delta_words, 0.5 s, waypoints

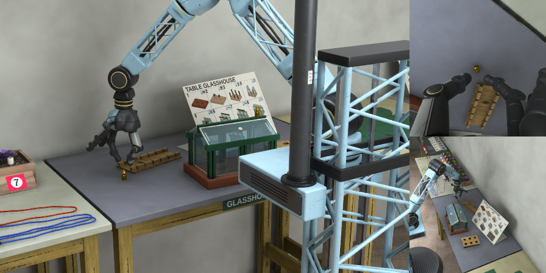R -276 711 1986, -5 100 3, -84 -6 54, 26, tips 0 -26 176, 30 125 157, 0 23 178, -30 125 157. Base. Camera 792, 0 31 95, 100 1 0

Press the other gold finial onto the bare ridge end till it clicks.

R down 18 open 1t500500500i500500500m500501500r500499500 B500500500
